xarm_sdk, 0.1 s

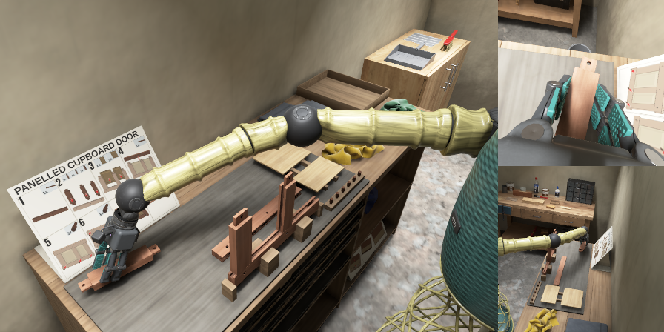R 1050 169 69, 32 38 -87, 77 -64 0, 45. Base. Camera 541 715 918, 17 -77 -61, -98 -21 0
arm.set_servo_cartesian([1049.5, 169.3, 69.5, -179.8, -29.9, 50.1])
arm.set_gripper_position(338)
base.move(0.0, 0.0, 0.0)

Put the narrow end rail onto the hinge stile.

arm.set_servo_cartesian([1049.8, 169.2, 83.1, -179.8, -29.8, 50.2])
arm.set_gripper_position(263)
base.move(0.1, 0.0, 0.0)
